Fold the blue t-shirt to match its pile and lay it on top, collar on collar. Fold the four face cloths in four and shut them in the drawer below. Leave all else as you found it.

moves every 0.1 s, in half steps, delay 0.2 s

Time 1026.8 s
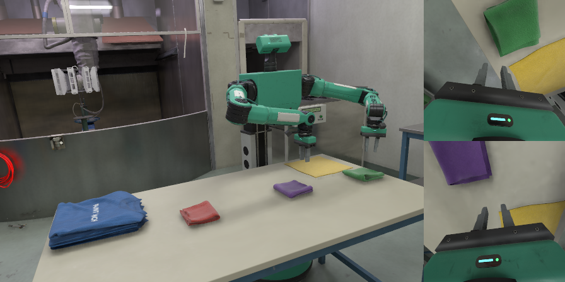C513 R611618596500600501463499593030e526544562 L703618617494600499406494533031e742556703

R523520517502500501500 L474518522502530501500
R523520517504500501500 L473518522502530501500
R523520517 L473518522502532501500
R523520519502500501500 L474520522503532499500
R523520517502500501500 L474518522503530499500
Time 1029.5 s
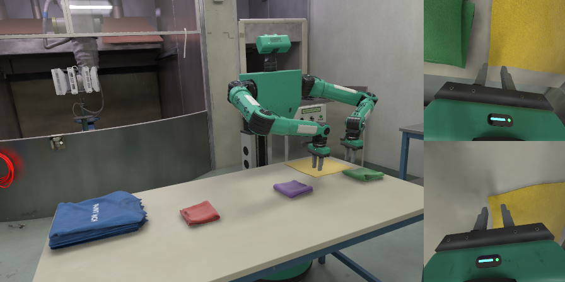C513 R631635609497600508461491592030e550558566 L684635632497600508461492592031e740562702

R501498492 L501498492 B495501500
R501500487 L501498487 B494501500
R501498487 L501498487 B493501500
R503498486e505488498 L501496485 B493501499
R504500484e504494500 L503498486 B492501499
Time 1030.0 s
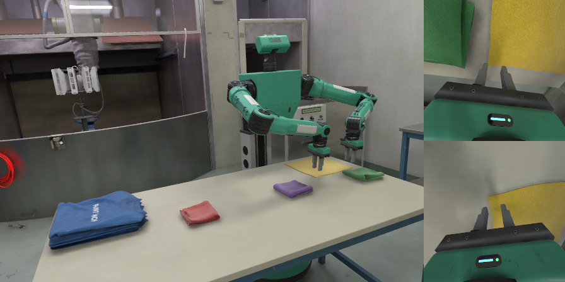C513 R631635609497600508461491592030e549557569 L684635632497600508461491592031e739563703

R504498482e502500501 L504498484 B491502500
R503498482e500500500 L504498482 B490502500
R505498481 L505498481 B489502500
R504498478 L504500478 B488502500
R504498478 L504498478 B488502499
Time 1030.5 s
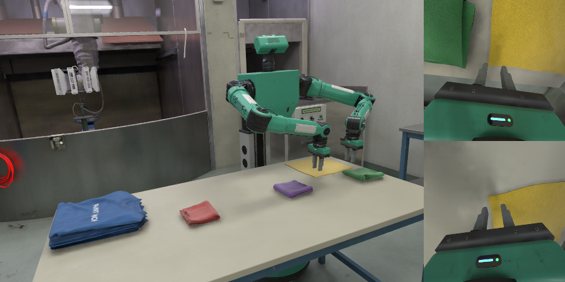C513 R631635608497600508461491592030e547556574 L685635632497600508461492592031e736563704

R505498476 L504498478 B488502499
R505500474 L505498474 B487502500
R506500472 L508498473 B486502500
R507498475 L507496475 B486503499
R507498475 L505496474 B486503499
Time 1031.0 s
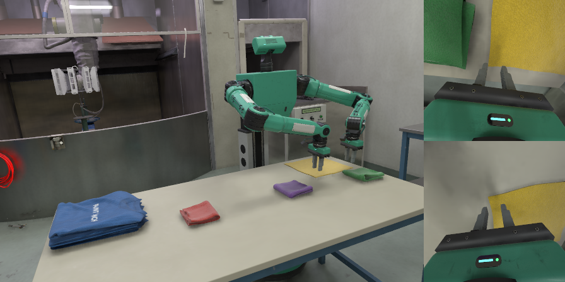C513 R631635608497600508461491592030e545555580 L684635632497600508462491592031e733564706

R506498472 L507498471 B485503500
R508500469 L507500471500498500500 B484503500
R508498469 L507498471 B484503499
R509498471 L507498471 B484502499
R508498469 L508498469 B484503500
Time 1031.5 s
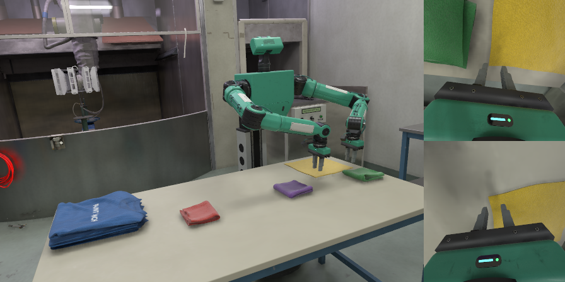C513 R631635608497600508462491592030e543555589 L685635632497600508461491592031e729564709

R508500469500498500500 L508498467 B483503500
R508498467 L510498467 B483503499
R508498467 L508498469 B483503499
R508498467 L506496468 B483503500
R508500467 L508498467 B483503500
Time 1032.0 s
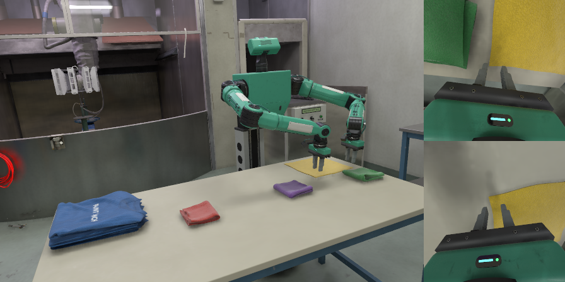C513 R631635608497600508461491592030e542555598 L685635632496600508461491592031e724565711

R508498467 L508498467e488496470 B483503499
R508498467 L508498467 B483503499
R509498469 L508498469 B483503500
R509498469 L509498469 B483503500
R508498467 L509498469 B483503499
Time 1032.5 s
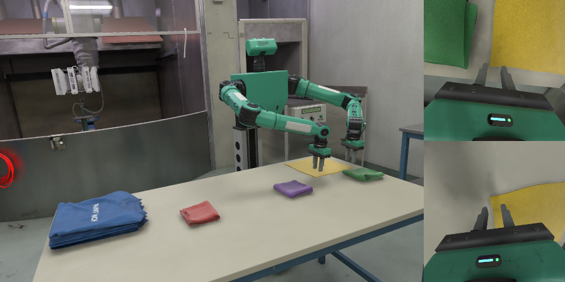C513 R631635607497600508461491592030e543555607 L685635631496600508461491592031e719564713

R508498469 L508498469 B483503499
R508498469 L508498469 B483503500
R508498469 L508496469 B484503500
R507498471 L507496471 B484503499
R507498471 L507498471 B485503499
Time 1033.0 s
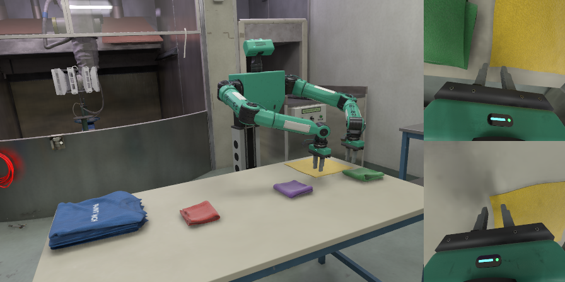C513 R631635607497600508461491592030e544555617 L685635631496600508462491592031e713564715

R508498473 L506498472 B485502500
R508498473 L505498474 B485502500
R505500474 L507498475 B486503499
R505498474 L507496477 B487503499
R507498475 L507498477 B487502500
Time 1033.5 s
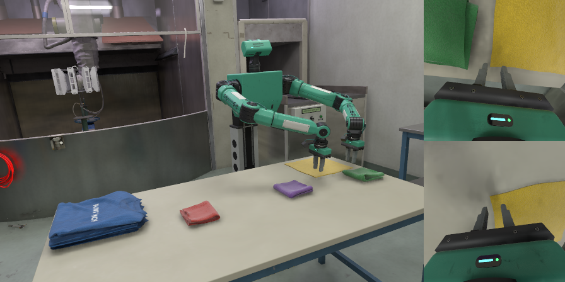C513 R631635607497600509462491592030e545555627 L685635631496600508462491592031e706564717

R507498477 L505500476 B487502500
R503498480 L504496478 B488502499
R503498480 L505496481 B489502499
R505498481 L503498482 B490502500
R504498482 L504498482 B490502500
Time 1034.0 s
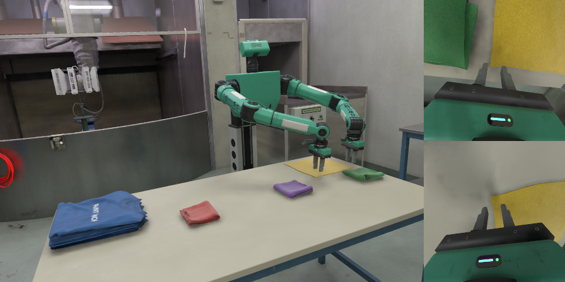C513 R631635607497600508462491592030e548555635 L685635631496600508462491592031e700564718

R504498484 L504498484500498500500 B491501500
R503498486498498499500 L503498486 B492501500
R501498487 L502498488 B493501500
R501498487 L502498488 B493502500
R502498490 L502498490e486492482 B494501500
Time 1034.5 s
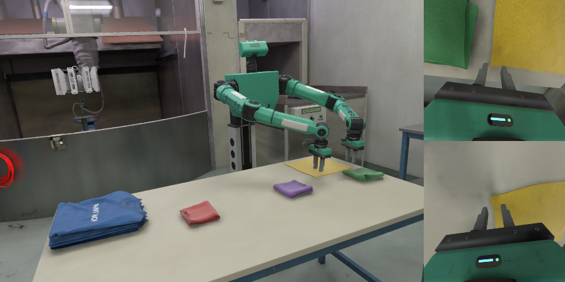C513 R631635607497600508461491592030e550555641 L685635631496600508461491592031e696564718

R502498494 L501496492 B495501499
R500498496 L500496494499500497500 B496501500
R498498495 L498498495 B497501500
R501498498 L501498498 B498500500
R499498497
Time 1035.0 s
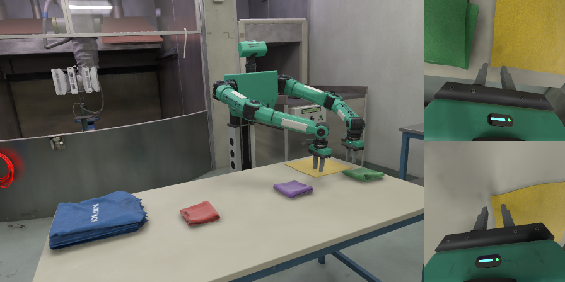C513 R631635607497600508461492592030e552555644 L685635631497600508461491592031e693562718

L498496499
hold
hold
L499498504
hold
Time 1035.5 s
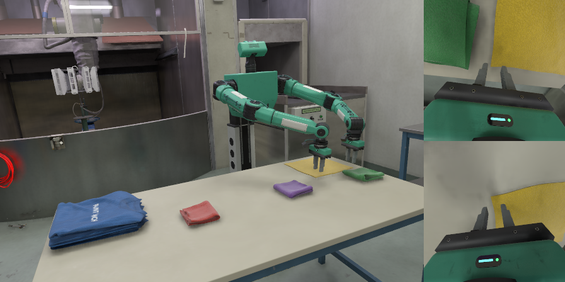C513 R631635607497600508461492592030e552555645 L685635630497600508461491592031e693562718

hold
hold
R497502503 L497502503
R494506504 L496506505
R494512504 L496512505
R493518506 L496516505
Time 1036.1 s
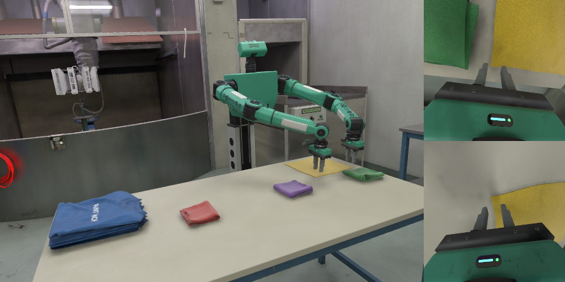C513 R631636607497600508461492592030e552556645 L685636631497600508461491592031e693563718

R491524507 L493522508500498500500
R491526507 L493526508
R491522507 L493526508
R493520506500498500500 L495520507
R494514504 L496514505
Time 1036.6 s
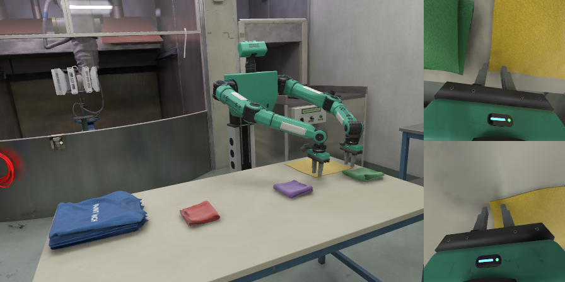C513 R630642608497600508461492592030e551559645 L683642632497600508460491591031e692566719

R494508504 L496508505
hold
R497504503 L499506504500500500497
L499506504500500500509
L499504504
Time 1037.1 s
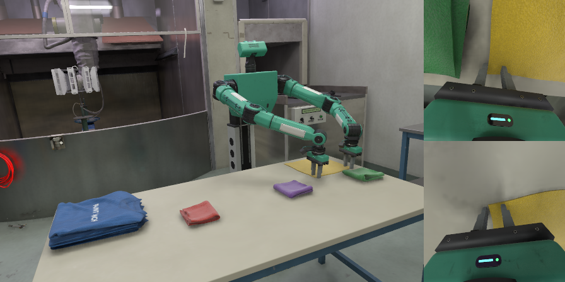C513 R629644609497600508460492591030e551560646 L683644633497600507460492591028e692567719

hold
L499504504502500501500
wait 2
R497504503502500501497 L499504502500500500497
L499504502500500500508
R497504503500500500497 L499504504502500501497
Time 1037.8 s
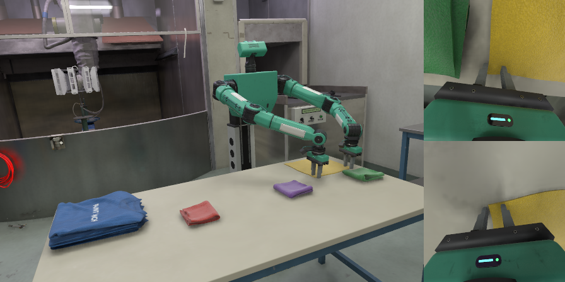C513 R629644608497600508460492591028e552560646 L683644633497600507460492591027e692567719

hold
R497504503500500500497 L499504504500500500497
hold
R497504501500500500497 L499502504500500500497
hold
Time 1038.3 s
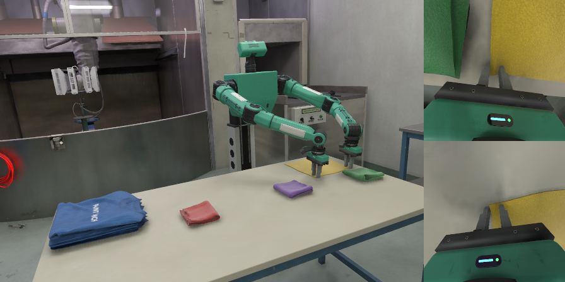C513 R629644609497600508460492591023e551560646 L683644633497600507460492591021e692567719

R497504501500500500497 L499504502502500501497
hold
R497504501500500500497 L499502504501500498497
hold
R497504501500500500497 L499502502500500500497
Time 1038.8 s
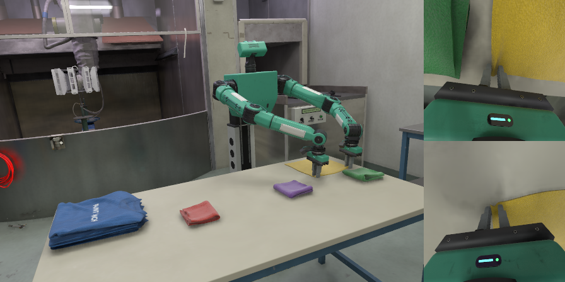C513 R629644609497600508460491591015e552560646 L683644633497600508460492591012e692567719

L499502502
R497504501498500499497 L499502502500500500497
hold
R497504501500502500497
hold
